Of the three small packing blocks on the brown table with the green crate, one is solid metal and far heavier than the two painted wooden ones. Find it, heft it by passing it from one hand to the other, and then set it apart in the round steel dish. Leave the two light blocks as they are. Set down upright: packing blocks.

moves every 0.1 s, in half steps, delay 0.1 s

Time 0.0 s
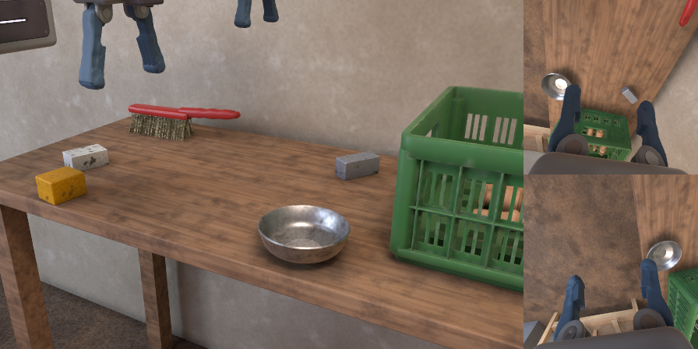C523 R468527379500600500550500587072e412448363 L500522455500600500550500587072e445440448

hold
L508508502499494497500
L520522504498486495500
L536538506496476491500
L548552508495466488500
L556562510494460485500
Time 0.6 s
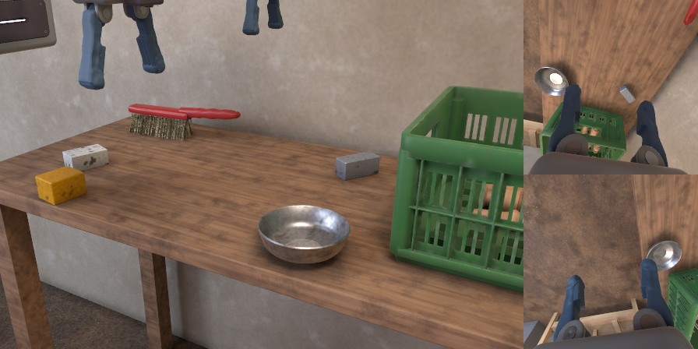C523 R468527379500600500550500587072e412448363 L505527456504600499540500591072e449441448

L560566510494456483500
L563568510494454481500
L562568511497454480500
L564570512497454480500
L564570512500454479500
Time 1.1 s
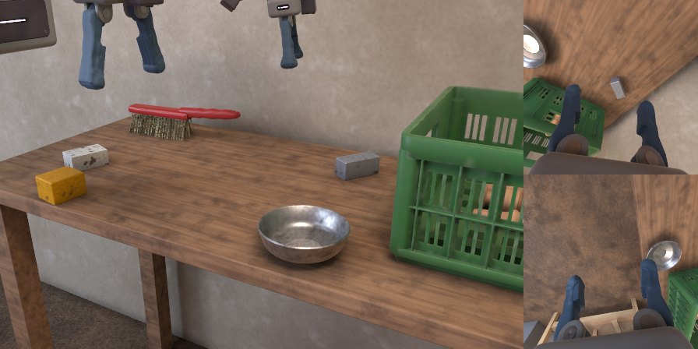C523 R468527379500600500550500587072e412448363 L517540458515599498511500599072e461447449

L564572512500454479500
L562574511500454479500
L561578513502454480500
L563582514502454480500
L565590515504456480500
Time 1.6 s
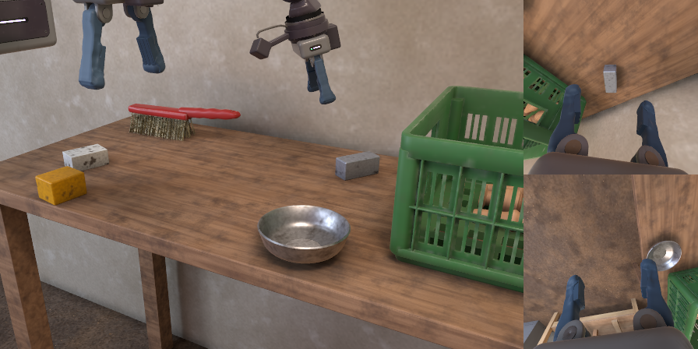C523 R468527379500600500550500587072e412448363 L529555461527596506480500598072e472458448

L563598514506456481500
L554600514504464484500
L543594510504474489500
L527572508502484492500
hold
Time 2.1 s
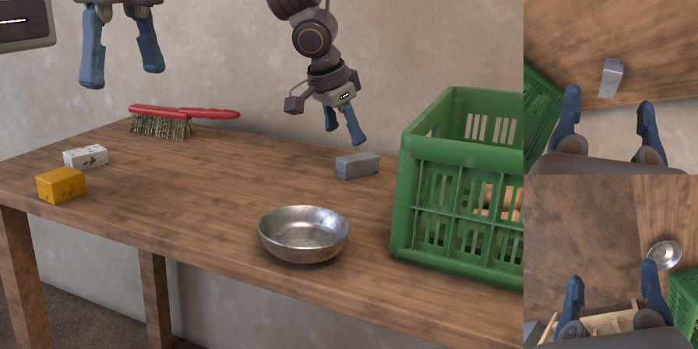C523 R468527379500600500550500587072e412448363 L539573463533593515459500591072e482475447

L506520501
hold
hold
hold
L502502501500500500486
L504518502
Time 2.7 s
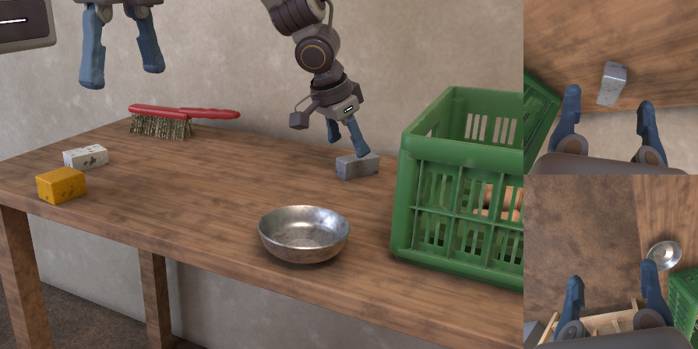C523 R468527379500600500550500587072e412448363 L540575463534593516457500590072e483477447

L508534502500498500500
L511548504
L513550505
L511546506
L509536505
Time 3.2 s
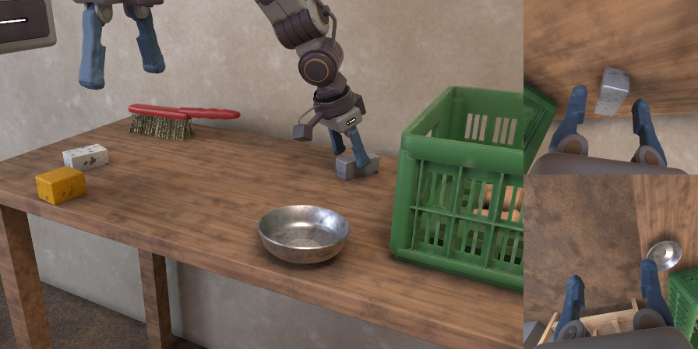C523 R468527379500600500550500587072e412448363 L542582464534593516457500590058e486484448

L505522503
hold
hold
L500502500500498500460
L500502500500498500460
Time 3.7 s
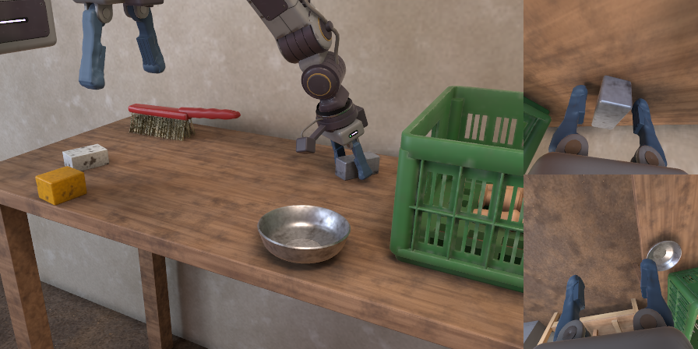C523 R468527379500600500550500587072e412448363 L543586464534593516456500590058e486487449

L500500500500498500460
L500500500500500500460
L500500500500500500460
L500500500500500500460
L500500500500500500467
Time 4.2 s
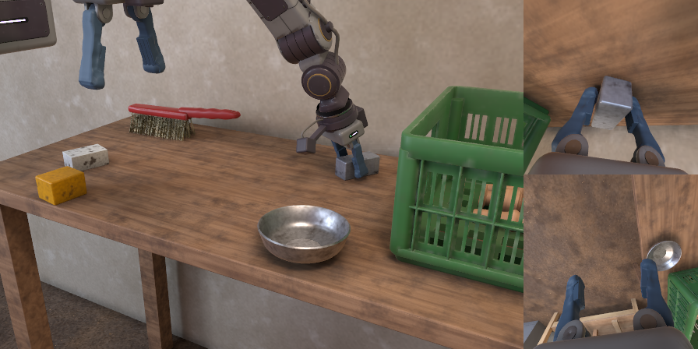C523 R468527379500600500550500587072e412448363 L543586464534593516456500590032e486487449

hold
hold
hold
hold
hold
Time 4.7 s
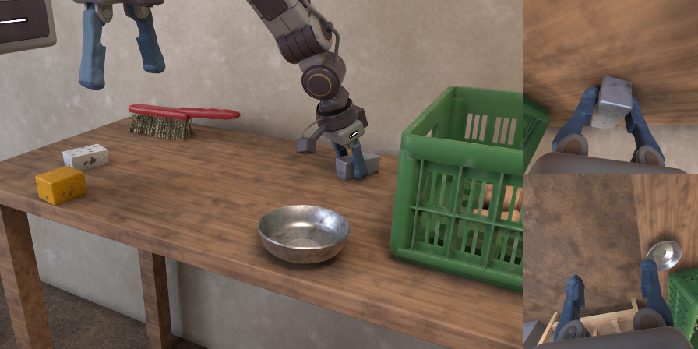C523 R468527379500600500550500587072e412448363 L543586464534593516456500590031e486487449

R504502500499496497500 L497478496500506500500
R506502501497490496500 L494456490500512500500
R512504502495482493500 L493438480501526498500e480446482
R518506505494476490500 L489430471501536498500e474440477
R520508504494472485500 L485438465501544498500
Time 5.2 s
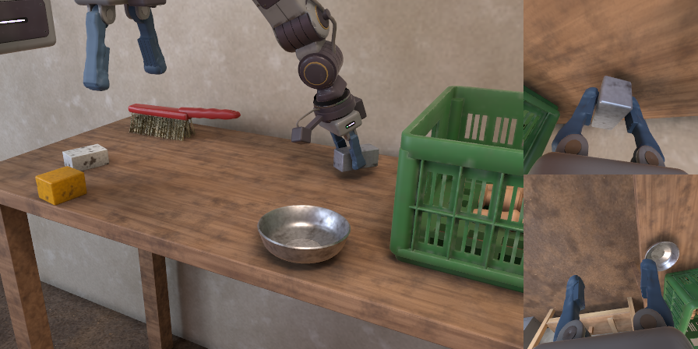C523 R469528379503600498543500590072e412448364 L541579462535593513466500594031e484481447

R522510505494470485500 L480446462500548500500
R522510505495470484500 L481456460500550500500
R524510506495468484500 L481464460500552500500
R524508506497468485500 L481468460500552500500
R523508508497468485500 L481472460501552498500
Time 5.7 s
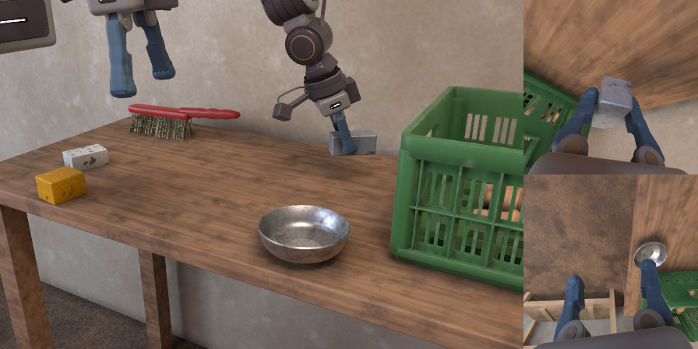C523 R473530380514599497523500597072e413448365 L537571454537593500499500600031e480473444

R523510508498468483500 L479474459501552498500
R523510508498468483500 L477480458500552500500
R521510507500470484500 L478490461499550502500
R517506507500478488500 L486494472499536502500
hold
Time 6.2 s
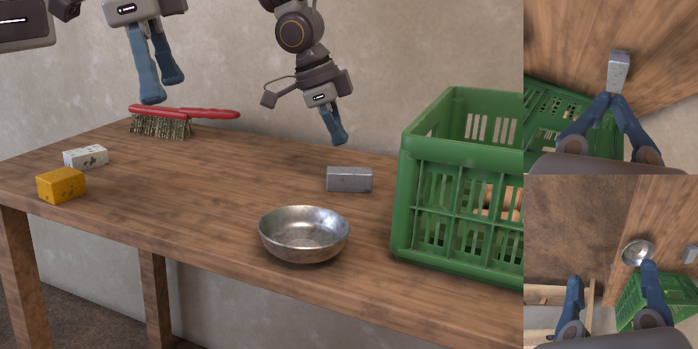C523 R478532382525597499503500600072e413449365 L533568447536593488532500595000e477470442

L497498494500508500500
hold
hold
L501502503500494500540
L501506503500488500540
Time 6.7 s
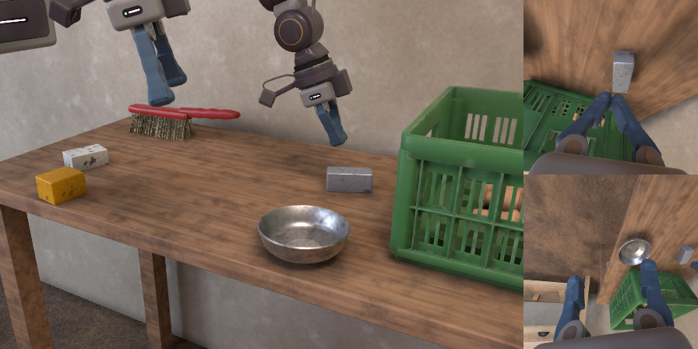C523 R478532382526597500501500600072e413449365 L533567446535593487535500594000e477469442

L502512505500480500540
L501516507500476500540
L500520512500474500540
L502526513500472500540
L501532514500476500540
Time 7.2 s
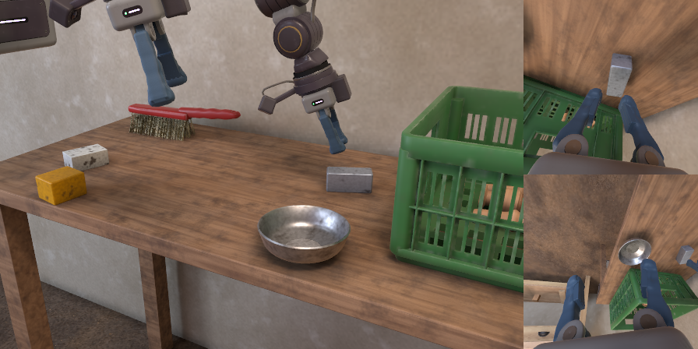C523 R478532382526597500501500600072e413449365 L533570448537593493520500598031e478471442

L501536514500482500540
L501526510
hold
L499506502
hold
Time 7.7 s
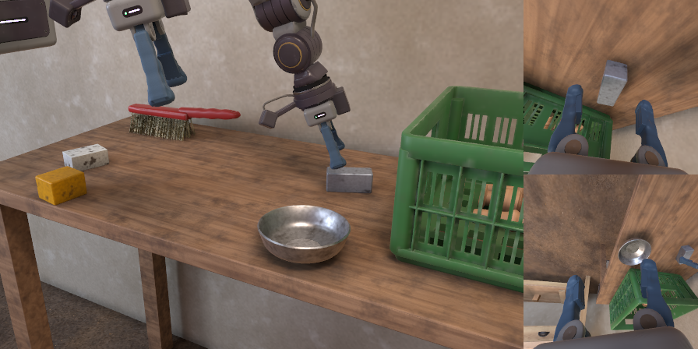C523 R478532382526597500501500600072e413449365 L533575449537593495512500599071e479475442

hold
hold
L504518500500500500486
L509536500500498500500
L512550500
L514552499
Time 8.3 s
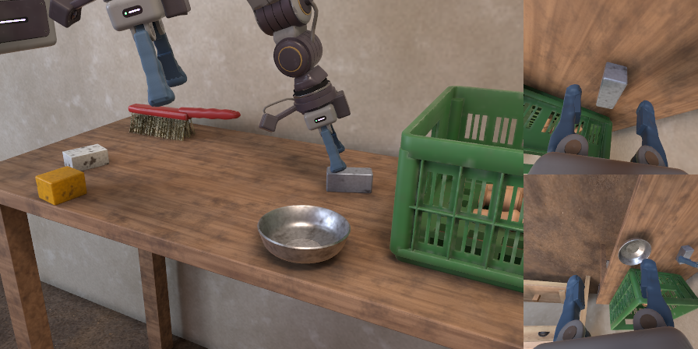C523 R478532382526597500501500600072e413449365 L534578449537593496512500599064e481478442

L513544498
L510536499
hold
hold
hold
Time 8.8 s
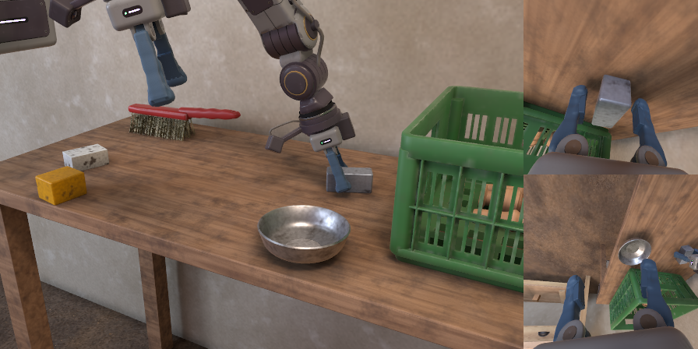C523 R478532382526597500501500600072e413449365 L536586449537593496511500599057e483484443

L500502500500500500460
L500500500500500500460
L500500500500500500460
L500500500500500500460
L500500500500500500460
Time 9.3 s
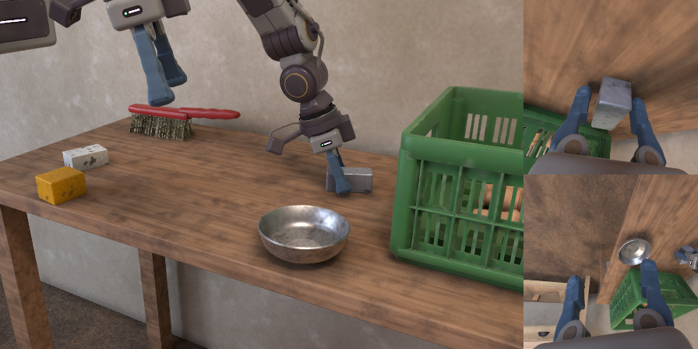C523 R478532382526597500501500600072e413449365 L536586449537593496511500599040e483484443

L500500500500500500460
hold
hold
hold
hold
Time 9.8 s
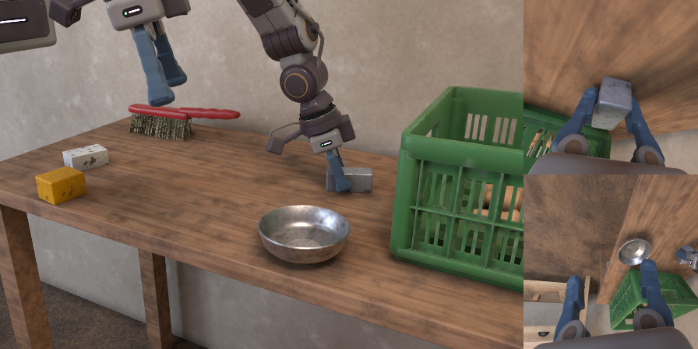C523 R478532382526597500501500600072e413449365 L536586449537593496511500599031e483484443

hold
hold
R504502502499496497500 L497478496500504500500
R508502502500490496500 L496454491500512500500
R511504504500482491500 L492434482501524498500
R518506505501476489500 L488424473499536497500
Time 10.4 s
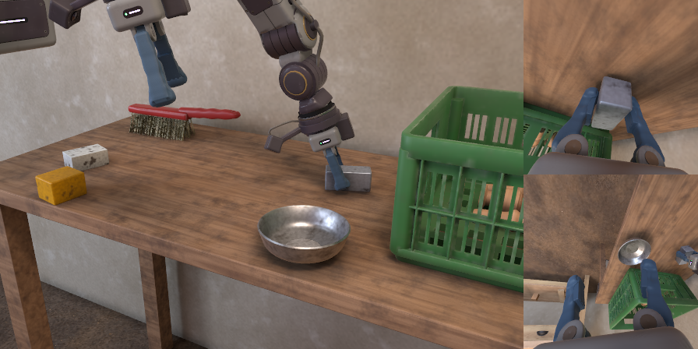C523 R479532382527596500498500600072e413449364 L535583448537593495515500599031e482480442

R519508506501472485500 L483430468498544499500
R521508507502470483500 L479440463500548500500
R523508508502468483500 L480452462500550500500
R525510509504468484500 L480460462501552498500
R524510511504468484500 L480468462500552500500
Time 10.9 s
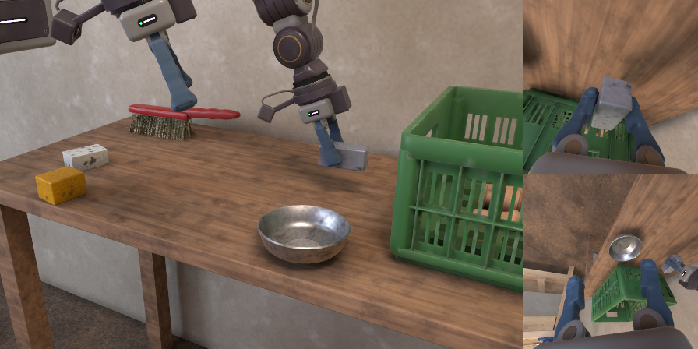C523 R482534384536593508479500598072e414450362 L532572442534593484543500590031e478472441

R524512511507468483500 L480470462498552499500
R525512512507468483500 L477474462498552499500
R525512512507466483500 L477476462498552499500e491494491
R525512512507466483500 L477478462500552500500
R525514514509466484500 L477480462500552500500
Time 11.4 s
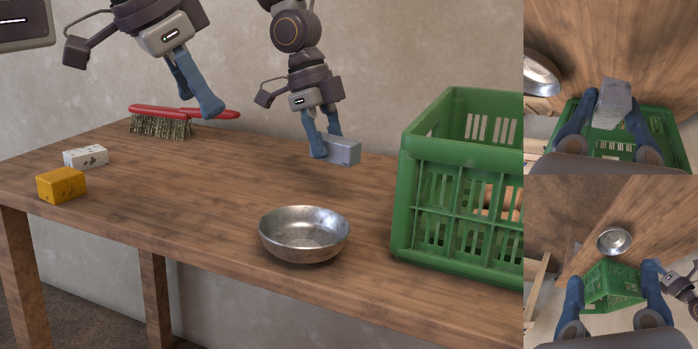C523 R487536386542588520457500590072e416453358 L527567435526593473572500570031e476470440

R525516514510468485500 L479482463500552500500
R525516516510468485500 L479484463498552499500
R527516517510468485500 L477484462498550499500
R527518517510468485500 L476486464498550499500
R529520518512466486500 L476486464500550500500
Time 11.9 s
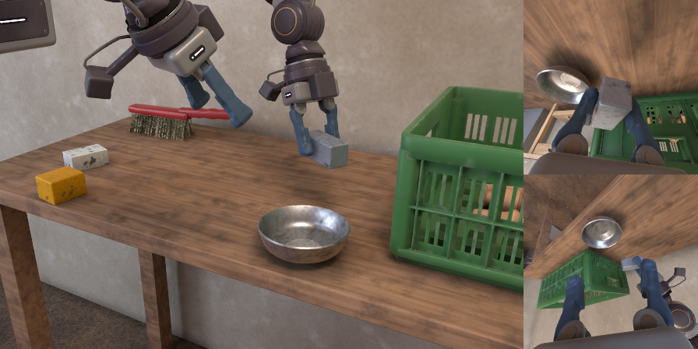C523 R492539389545582535438500579072e420460353 L522564427515593466591500541031e475470438

R530522521512466486500 L476488464500552500500
R530526524513468489500 L476488464500552500500
R529530525513470489500 L476490464498552499500
R528534527509476491500 L476490464498550499500
R526534528508482493500 L476490464498550499500
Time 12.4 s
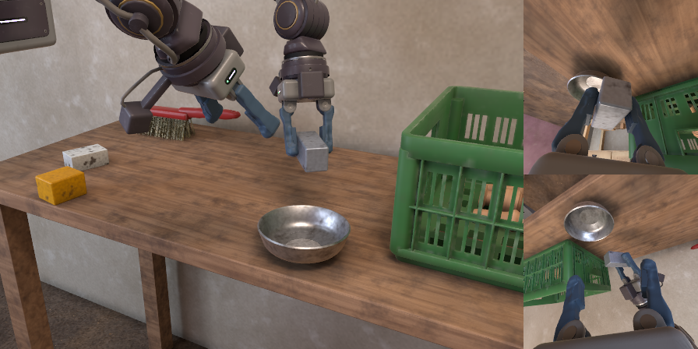C523 R498544393541575551423500563072e425470351 L517563420503593463600500507031e475471437

R519524520 L476492464500550500500
L478492465500552500500
L478492465500552500500
R502502501 L478492465500552500500
L477494467499550502500
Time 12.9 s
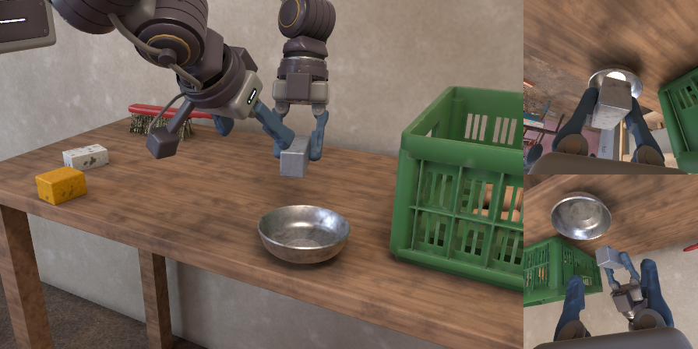C523 R500548396540573556419500558072e428475352 L513562413490593465596500472031e474473435

L477494467499550502500
L480494471498544499500
L484496475498538499500
L489496483
hold
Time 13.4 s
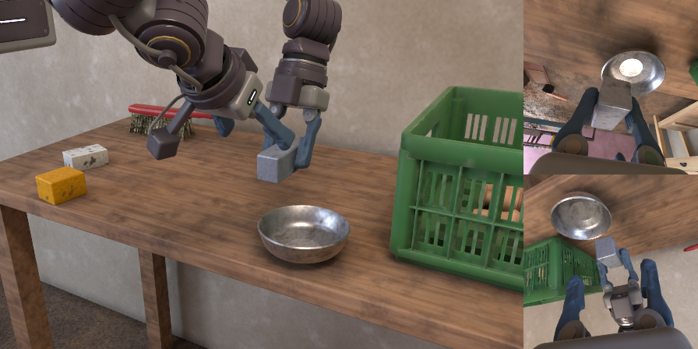C523 R500548396540573556419500559072e428475352 L508561407480593469583500444031e475476433

L499496497
L502496501499502502500
L502496501
hold
hold
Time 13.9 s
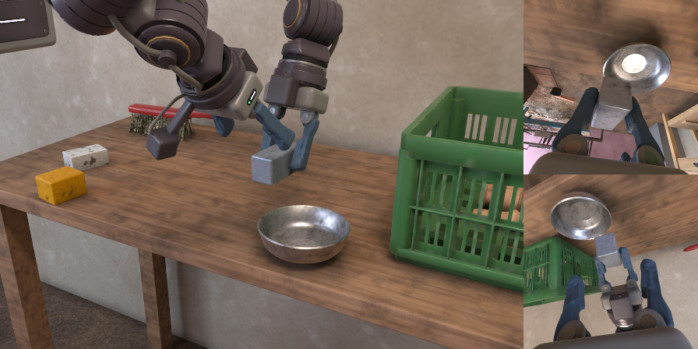C523 R500548396540573556419500559072e428475352 L508561407478593470581500441031e475477434

R509512509498500499486
R516526520
R524540531
R528546536500502500500
R526544535
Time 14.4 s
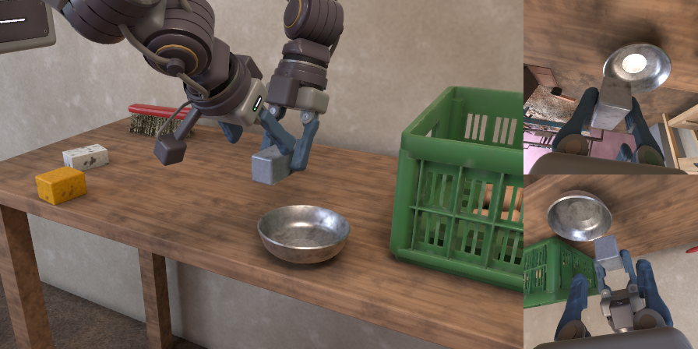C523 R503552400540573555419500558058e431480356 L508561407478593470581500441031e475477434

R520536529
R513524518
hold
hold
R502502501498500499460
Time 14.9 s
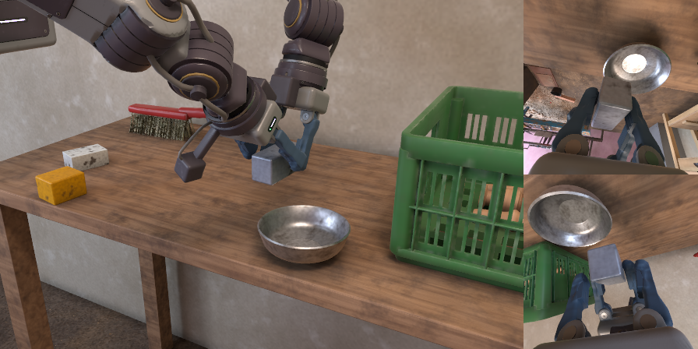C523 R506558404540573555419500559058e433485359 L508561407478593470581500441031e475477434

R502500501500500500460
R502500501500500500460
R502498501500500500460
R501500498500500500460
R500500500500500500462
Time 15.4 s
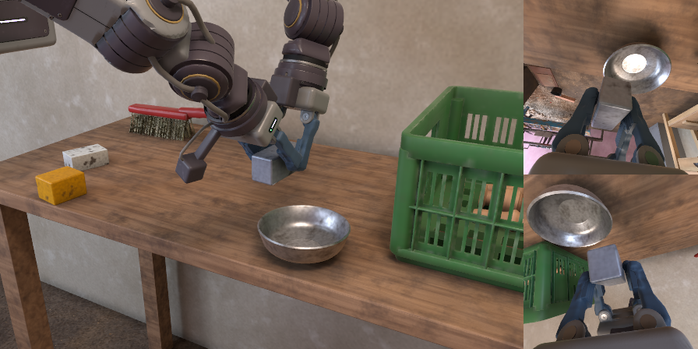C523 R506558404540573555419500559033e433485359 L508561407478593470581500441031e475477434

R500500500
hold
hold
hold
hold
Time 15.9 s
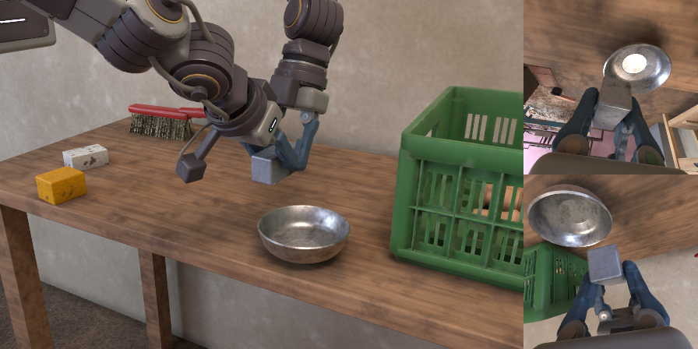C523 R506558404540573555419500559031e433485359 L508561407478593470581500441031e475477434

hold
L500500500500500500521
hold
hold
hold
hold
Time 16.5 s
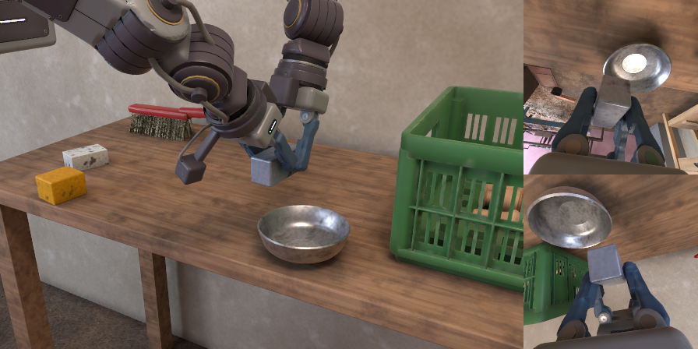C523 R506558404540574555419500559031e433485359 L508561407478593470581500441043e475477434

hold
L504486505500500500520
L509462512
R508496493500504500500 L518430521
R517498486500508500500 L523400529e497442539
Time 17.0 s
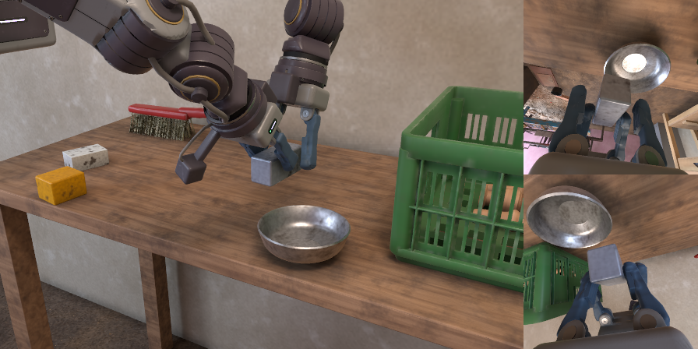C523 R506558404540574555419500559031e433485359 L508558408478593470581500441068e475474435

R530508475500516500500 L524390531e495436547
R540524465501522498500 L520396527e495442547
R541538463501524498500 L514420519500500500500e497456539
R533548470501520498500 L508452511
R522542480
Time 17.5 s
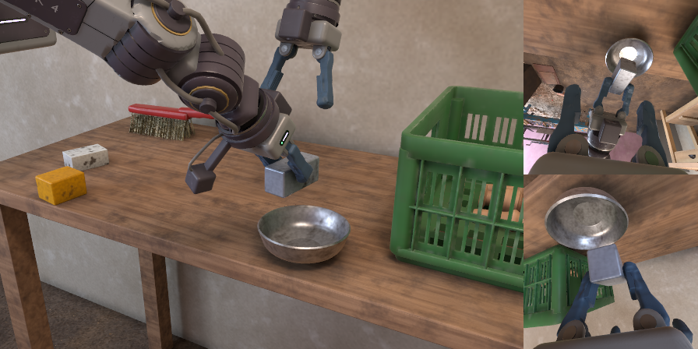C523 R512562399546573550427500568031e434492360 L512540413479593469581500442072e474464443

R512528491500508500500
hold
hold
R501498498
hold
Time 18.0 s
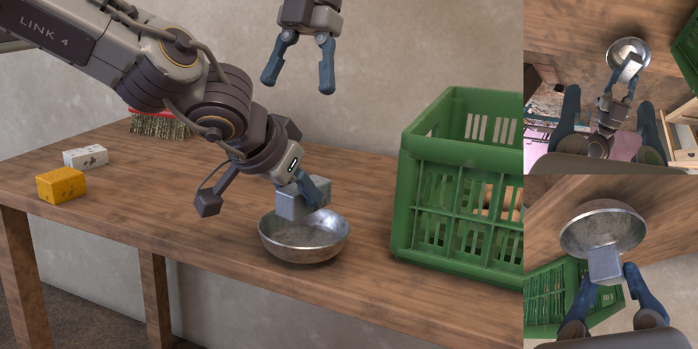C523 R514567397548574547430500571031e435496361 L512538413478593470581500442072e474463443

hold
hold
hold
R501494498
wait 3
R503496499
hold
hold
R502520501
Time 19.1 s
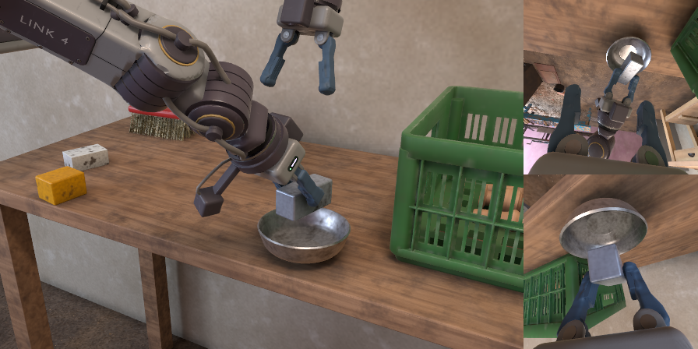C523 R514567397548574547430500571031e435496361 L512538413478593470581500442072e474463443

R502542501500502500500
R502560501
R500560500
R500550500
R501534498500500500519
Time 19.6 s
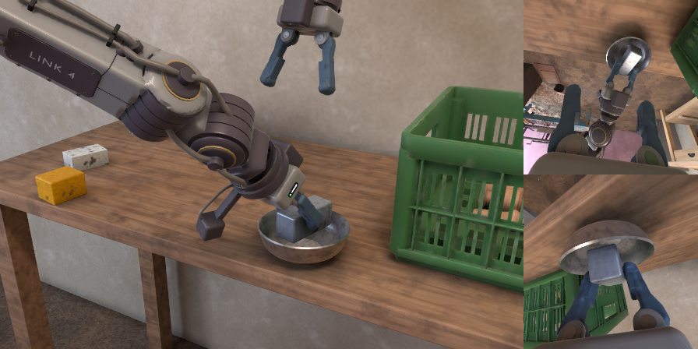C523 R514577397548574547431500572031e435505363 L512538413478593470581500442072e474463443

R501518498
R500508500
hold
L500500500
hold
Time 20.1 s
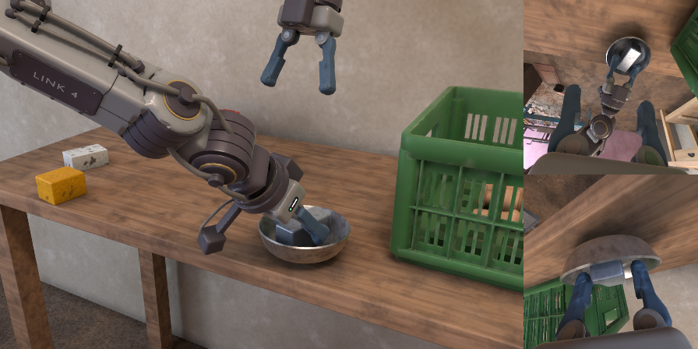C523 R514579397548574547430500572050e435507364 L513538413478593470581500442072e474463443

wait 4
R500502500
R500504500
hold
hold
hold
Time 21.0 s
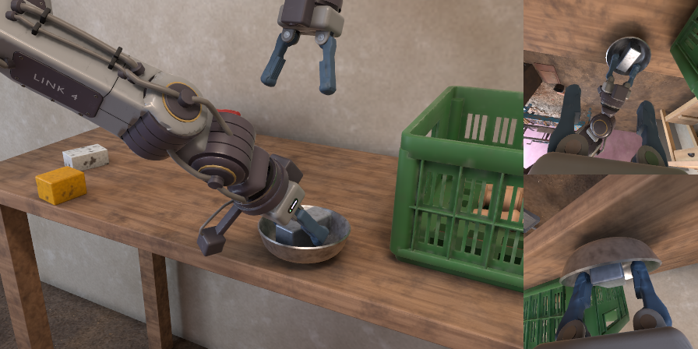C523 R514580397548574547430500572050e435508364 L513538413478593470581500442072e474463443

hold
R496480495
R490458490498500499522
R482430483
R476412478
R472402476
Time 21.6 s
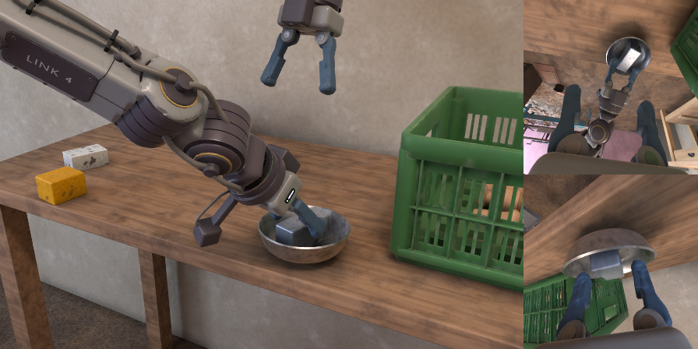C523 R513573396549574546431501572058e435497360 L513538413478593469581500442072e474463443

R472400473e476400457
R474410477e473416462
R477424480
R484450487
hold
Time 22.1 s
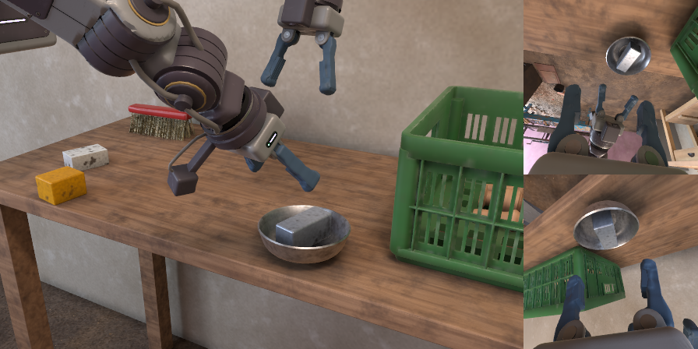C523 R508556391549574546431501572072e430481353 L513538413478593469581500442072e474463443

hold
hold
hold
hold
hold
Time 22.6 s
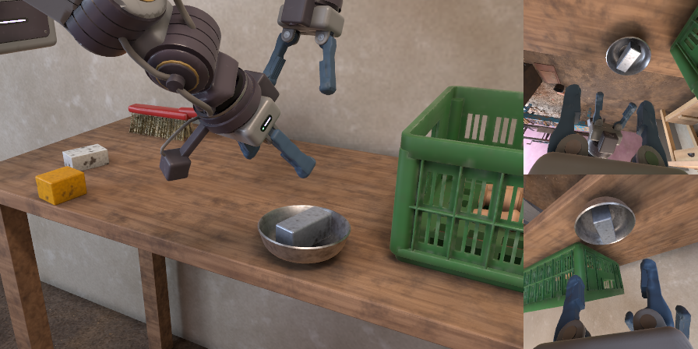C523 R507554391549574546430501572072e430480353 L513538413478593470581500442072e474463443

hold
hold
hold
hold
hold
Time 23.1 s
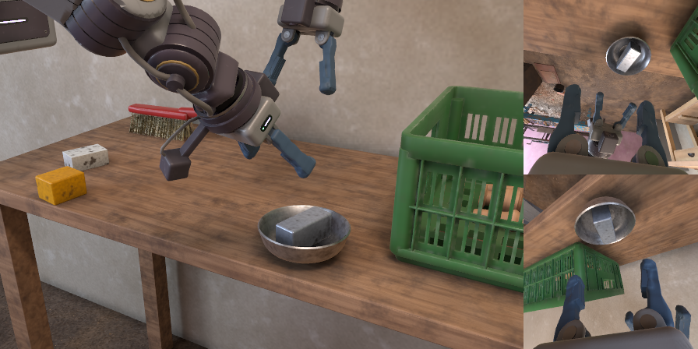C523 R507554391549574546430501572072e430480353 L513538413478593470581500442072e474463443

done
